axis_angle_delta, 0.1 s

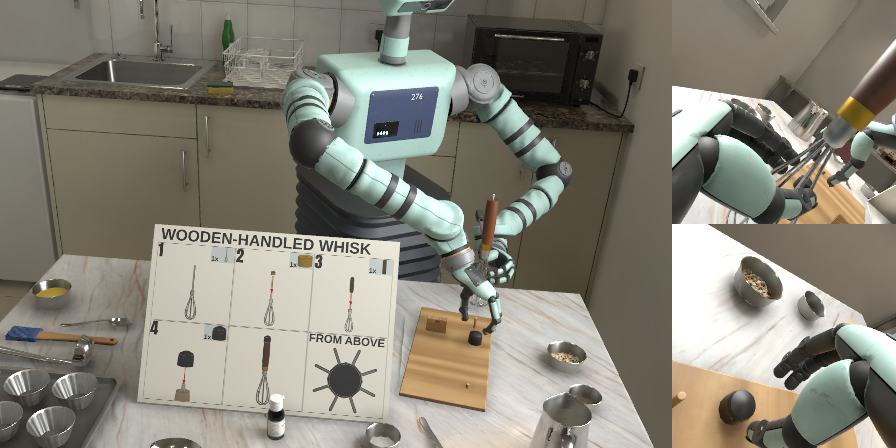R 584 -94 860, 0 0 -100, 94 34 0, 40, tips 12 13 104, 18 66 105, 3 66 105. L 461 13 882, 34 -94 -5, -94 -34 -5, 22, tips 13 -19 104, 17 -53 105, 3 -56 105. Base. Camera 1472 -874 1582, -81 42 -42, 44 90 5

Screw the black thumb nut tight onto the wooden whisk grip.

right position: -0.4 0.6 -0.9; rotation: -0.01 0.12 0.99 0.5; gripper: 4.0; thumb: 0.0 -0.1 0.0; middle: 0.0 0.0 0.0
left position: 0.0 0.0 0.0; gripper: 0.7; thumb: 0.2 -1.4 -0.3; index: 0.0 0.7 -0.2; middle: 0.0 0.6 -0.3
base: 0.0 0.0 0.0
